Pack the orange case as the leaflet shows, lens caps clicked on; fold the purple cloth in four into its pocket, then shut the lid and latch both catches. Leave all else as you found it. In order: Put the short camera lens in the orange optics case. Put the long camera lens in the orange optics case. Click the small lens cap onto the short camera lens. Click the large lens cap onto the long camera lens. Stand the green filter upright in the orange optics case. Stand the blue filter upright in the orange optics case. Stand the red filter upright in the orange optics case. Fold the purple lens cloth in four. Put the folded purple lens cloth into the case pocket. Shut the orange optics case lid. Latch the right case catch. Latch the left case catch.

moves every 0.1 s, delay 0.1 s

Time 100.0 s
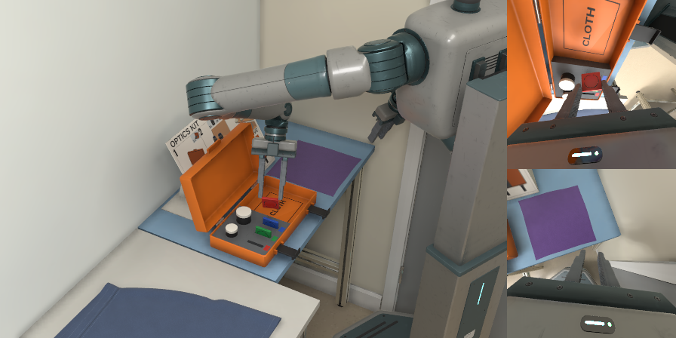C535 R602801719476591535583500556030e678782652 L512806641491588454598500481049e473704614

L479496437482519506500
L480502443482519507500
L482509450482519508500
L486513463486516507500
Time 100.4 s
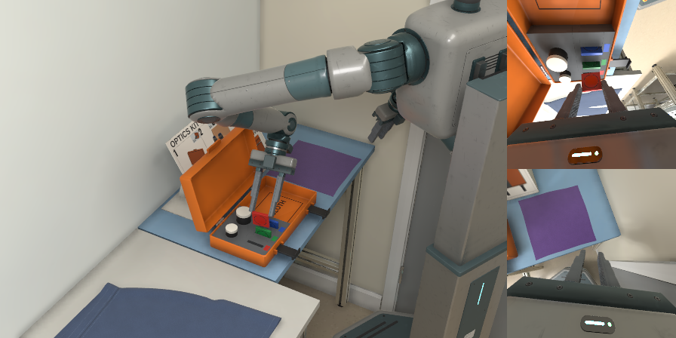C535 R602801719476591535583500556030e678782652 L505806621476578442592500462049e473705611

L492513478
L497509490
L500506497
hold
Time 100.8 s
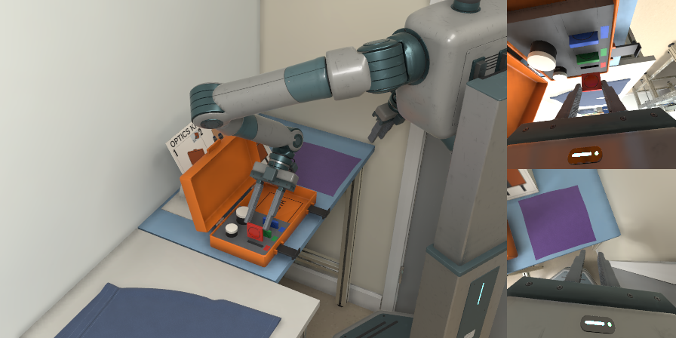C535 R602801719476591535583500556030e678782652 L502810614465570438587500451049e474710614

hold
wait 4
L502499501
hold
hold
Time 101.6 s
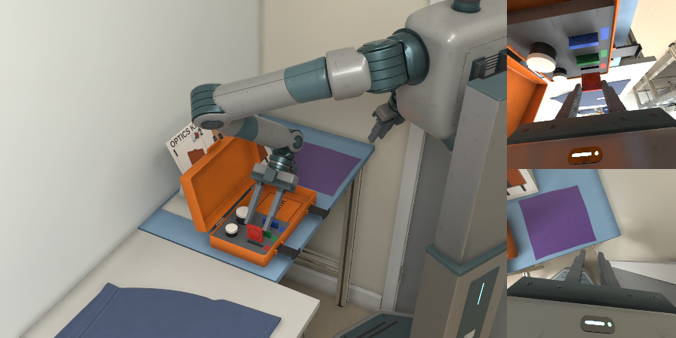C535 R602801719476591535583500556030e678782652 L502810614465570438587500451049e475710614

hold
hold
L502501500499500501500
L502505500499499502500
L502508500
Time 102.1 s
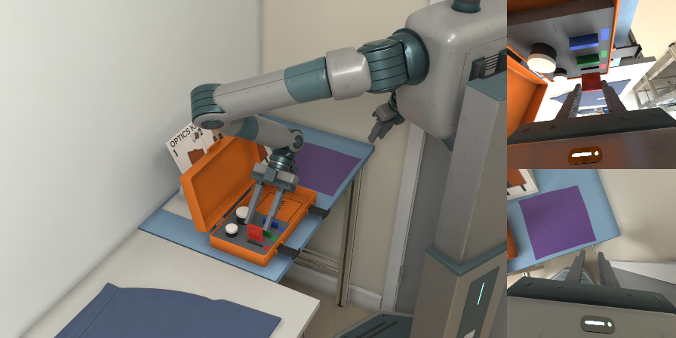C535 R602801719476591535583500556030e678782652 L502810615465570438587500451049e475711614

L502511500
L502512500
L502513500
hold
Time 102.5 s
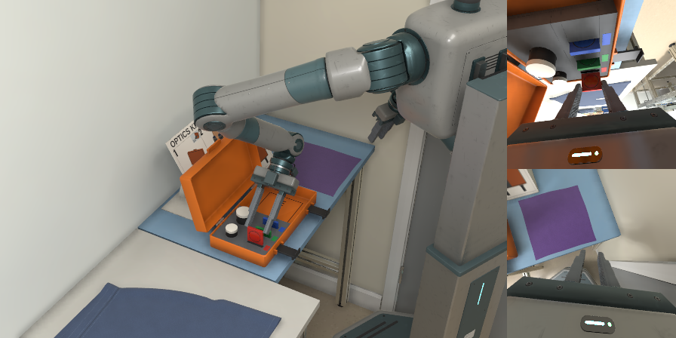C535 R602801719476591535583500556030e678782652 L503814615465569437588501452049e476713616

L501505500
hold
hold
hold
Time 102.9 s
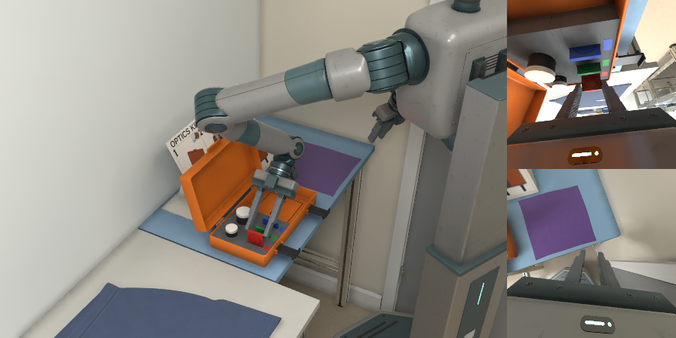C535 R602801719476591535583500556030e678782652 L503816615465569437588501452049e477715617

L501504500
L501509500
L501513500e504507507
L501514500500500500515
L502510500
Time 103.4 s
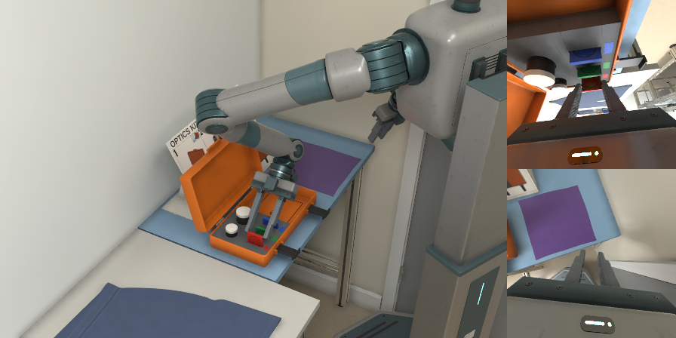C535 R602801719476591535583500556030e678782652 L503818615465569437588501452049e477716617

hold
hold
hold
hold
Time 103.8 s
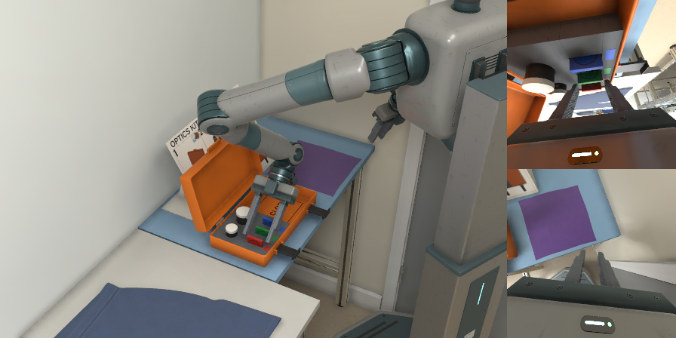C535 R602801719476591535583500556030e678782652 L503821615465569437588501452064e478717619

R498503499501498500500 L501481500
R494506498501496500500 L502465502501499500497
R491509497501495500500 L507460516504494498500
R490509497500494500500 L514468532508487496500
R490510497500494500500 L520481549511482495500
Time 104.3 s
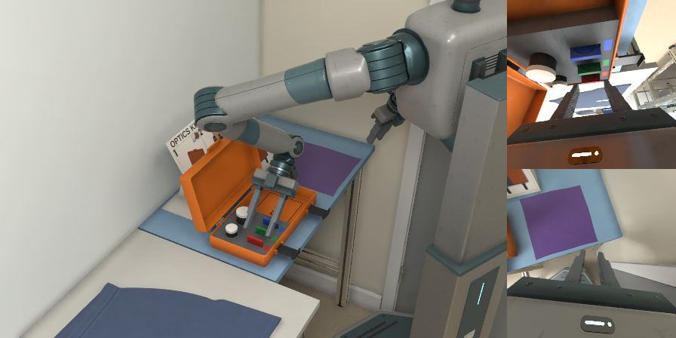C535 R600803719475590535581500559030e679782652 L503814616466570437588501453061e476713616

R489509497500494501500 L524490560513479495495e499489514
R489510497500494501500 L526496567514478496500
R489510496500494501500 L527499570514478496500
R489510496500494501500 L527500572515478497500
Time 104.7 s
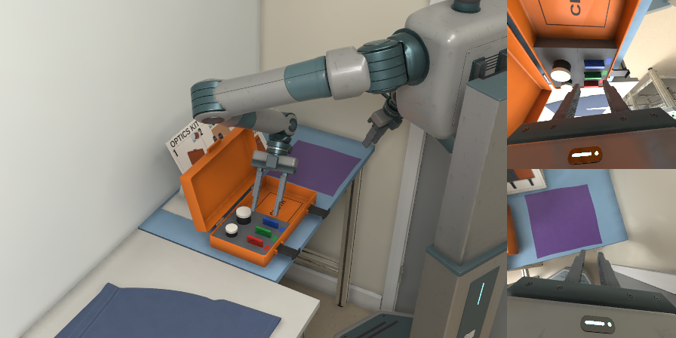C535 R597806718473590533577500563030e679782654 L509810632482579441596501472056e475709619

R490509496500494500500 L526501573516478498495
R490509497501494500500 L526501574516478499500
R490509497501494500500 L525501574516478499500e508504524
R489510497501494501500 L526501575516478500500e509504526
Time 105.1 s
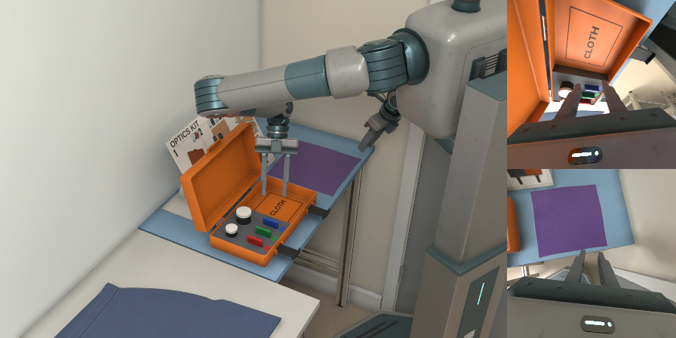C535 R593809717471590532573500568030e679782655 L517810654497588452600501495051e477710626

R489510497500494501500 L525500575516478501495
R489510496500494501500 L524500575516478502500
R489510496500494501500 L524500575516478503497
R489509496500494501500 L523500574516478504500
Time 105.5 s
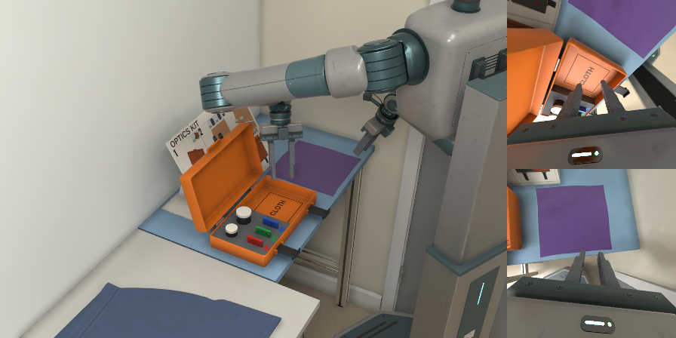C535 R589813716469590530569500573030e679782656 L524811678505594467598501519046e480711634

R490509497500494501500 L523500575515478505500
R489509497500493501500 L522500575515477506500e521508536
R489510497500494501500 L521500574514478507495
R489510496500494500500 L519501573514478508500
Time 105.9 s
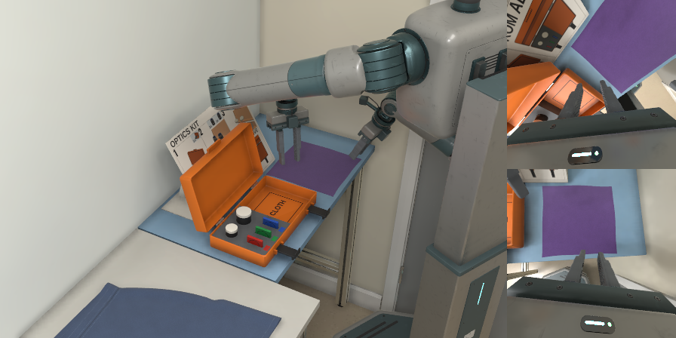C535 R586816715466590528564500577030e680782658 L531811701507598484591501542043e485715644

R489510496500494500500 L517502570514478509500
R490509496501494500500 L513505565514478510500
R489509496501494501500 L507509559513478510495
R489509496501494501500 L499515551512478511500
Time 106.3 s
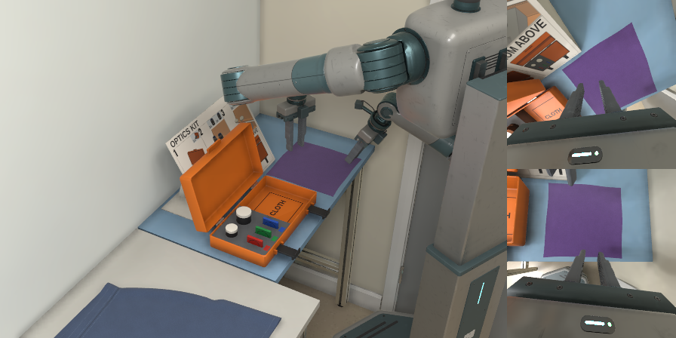C535 R582819714465590526558500581030e679782660 L536812723500600499578501562038e494718655

R489510496500494501500 L492520542512478512497e527516522
R489509496500494501500 L482528531511478513500e524518515
R490509496500494501500 L475532521510479513500e521519509
R493506497 L477527511507485510500
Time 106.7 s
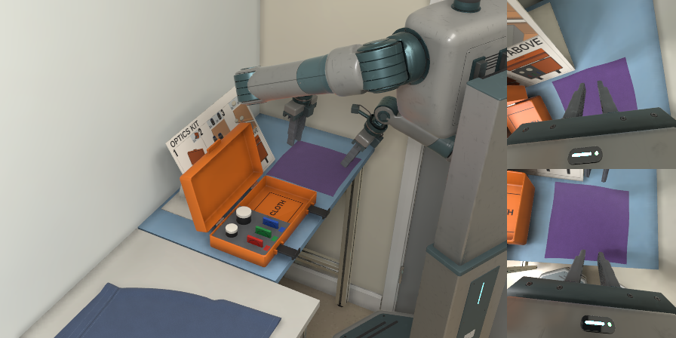C535 R578822713462589524553500585030e679783662 L535817738487599509561501579030e502722663

R496504498500497500500 L485516504505491506500
hold
hold
hold
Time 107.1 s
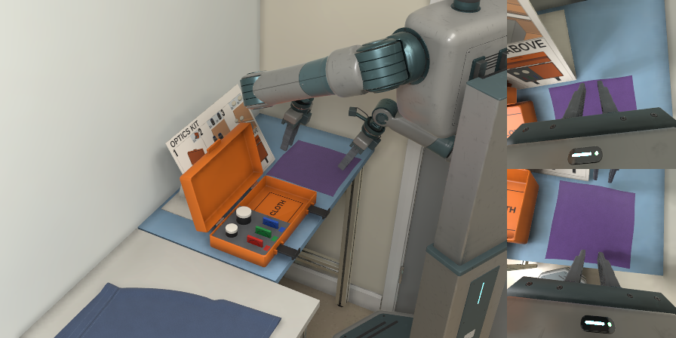C535 R576824713461589523550500587030e678782663 L529824741478597513550500587030e506726664

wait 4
L501500498
hold
hold
R500514499 L500514498
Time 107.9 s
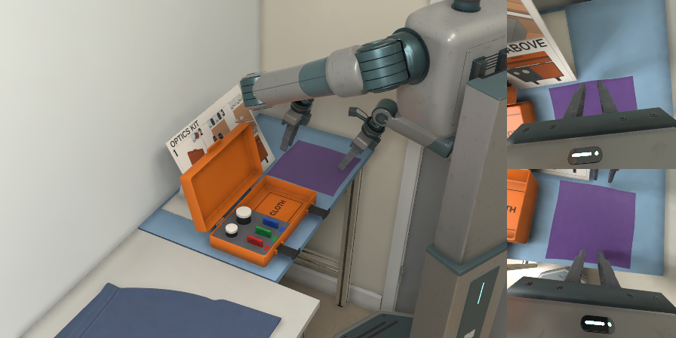C535 R576824712461589522550500587030e678783663 L529825740478597513550500587030e505726663

R500527498 L499527498
R500531498 L499532498
R501525499501499501500 L500525499500499500500
R501514499 L500514499
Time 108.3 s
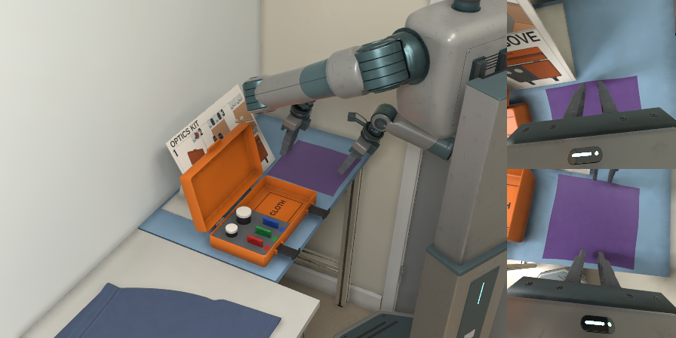C535 R576830712461589522550500587030e679782663 L528831740478597513550500587030e508730663

hold
R501503499500500500500 L501503499500500500500
R501503499499500499496 L501503499500500500496
hold
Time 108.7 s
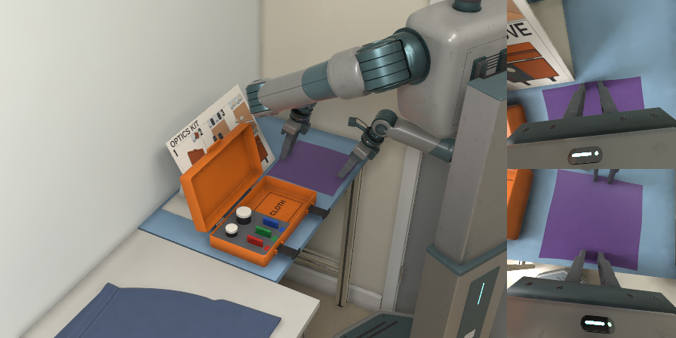C535 R576833712460589523549499587030e680782662 L528834740477597513549500587030e509732663

hold
hold
R501503499500500500490 L501503499500500500490
R501503499500500500490 L501503499500500500490
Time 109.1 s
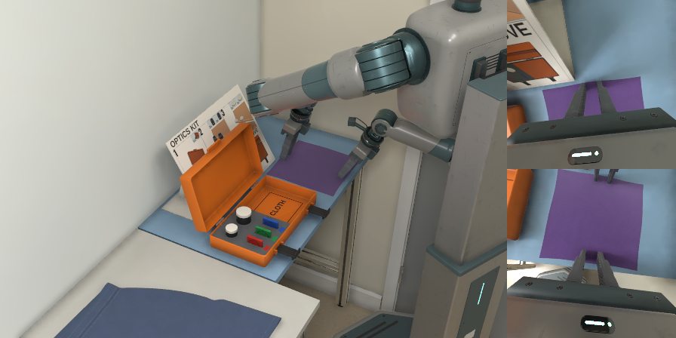C535 R576833712460589523549500587027e680782663 L528834740477597513549500587026e509732663

R501503499500500500491 L501503499500500500491
L501503499500500500491
hold
hold
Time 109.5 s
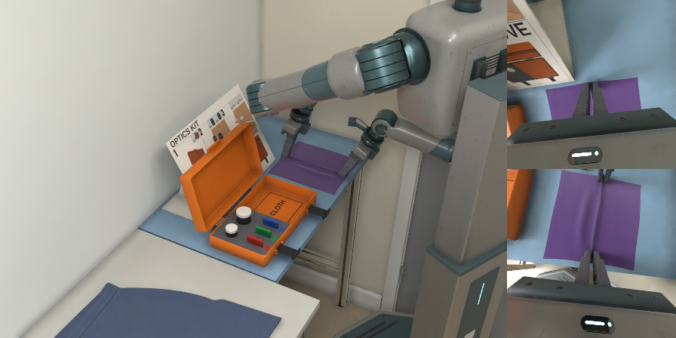C535 R576833712460589523549500587008e680782663 L528834740477597513549500587007e509732663

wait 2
R500500500500500500500 L500499500500500500506
R500500500500500500505
L500500500500500500497
hold
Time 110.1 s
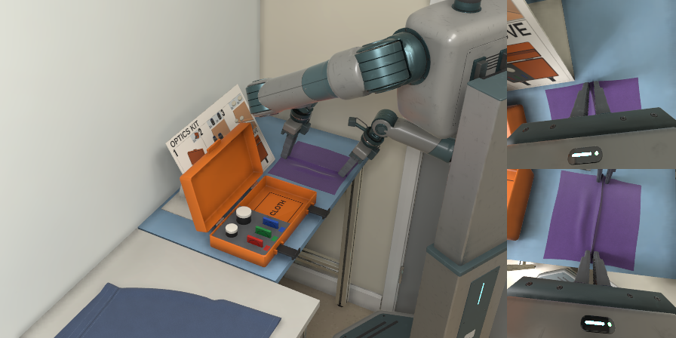C535 R576833712460589523549500587010e680782662 L528834740477597513549500587013e509732663

R501500499500500500497
R501500499500500500493 L500500499500500500495
R501501499500500500495 L500501499500500500495
R501502499500500499500
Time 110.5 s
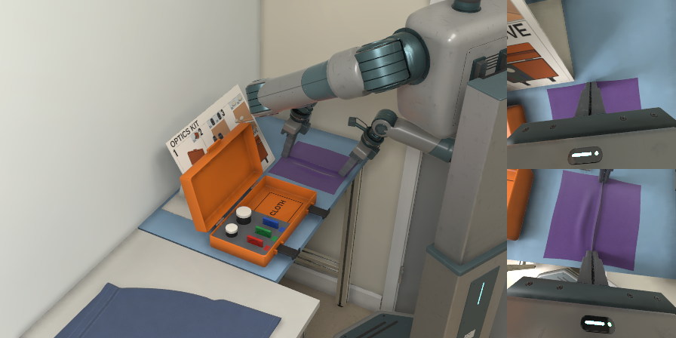C535 R576833712460589523549500587003e680782662 L528834740477597513549500587002e509732663

L501502499
hold
hold
R501493499 L500493499
R501483500 L501483500
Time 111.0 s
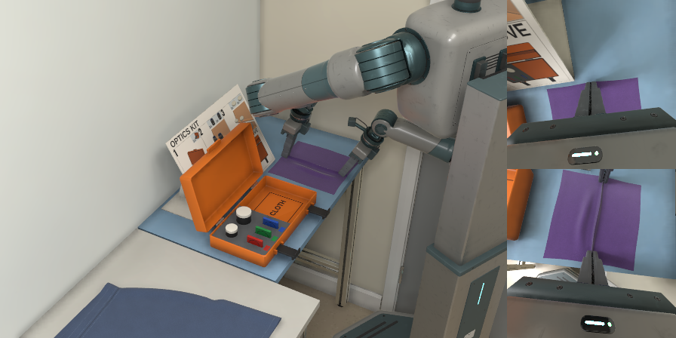C535 R576833712460589523549499587002e680782662 L528834740477597513549500587002e509732663

R504469506500500499500 L504469506501500500500
R508459513501500499500 L509458513503500500500
R513453519502500498500 L512452519e495478512
R515452523503500498500 L514451521503500500500e497477515
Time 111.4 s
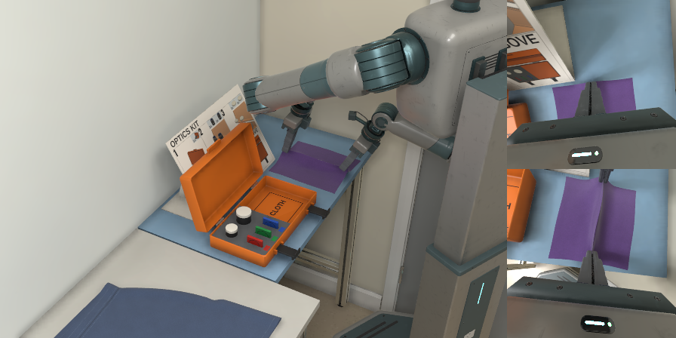C535 R577826714461589523549499587002e679783664 L529827742478597514549499587002e507729663

R515451524 L515450524503500500500e499475517
R515452524503500498500 L515450523504500500500e500477516
R515451523 L514450523504499500500e502477517
R513455520503500498500 L513454519504499500500
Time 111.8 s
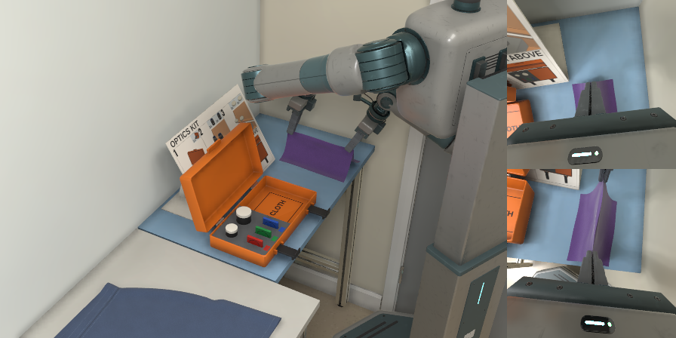C535 R581811721462589525549496587002e678783670 L533812749478596517549496587002e506722668

R506473508 L506473507503500501500
R497496493 L498495492503500502500
R490515481502500499500 L490515480504500502500
R487525475503500498500 L486525474505499502500
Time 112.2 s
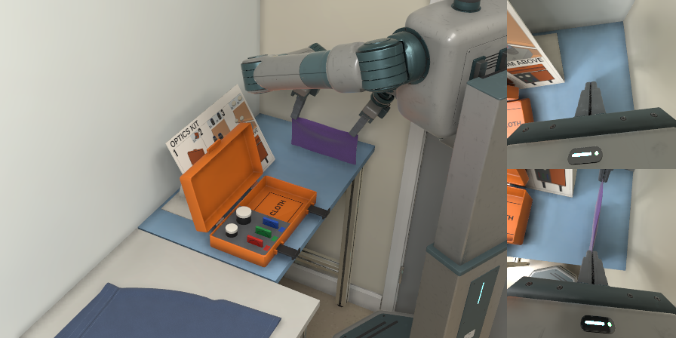C535 R584801725463589527549493587002e676782675 L536802753477595521549493587002e506717670

R486530473505500498500 L485529473506499501500
R486532472506500497500 L486532473507500500500e485518469
R486533473506500497500 L486533473507500500500
R486532473506500497500 L487532473508500499500
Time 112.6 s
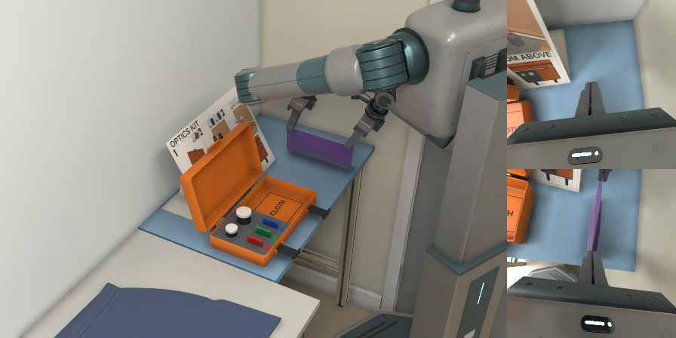C535 R579810718466589531549489587002e676783668 L531810745475593526548489587002e501723661

R486531473506500497500 L487530474508500499500
R486530473506500497500 L486530473507500498500
R486528472506500497500 L486528473507500498500
R487527473507499496500 L486527473507500497500
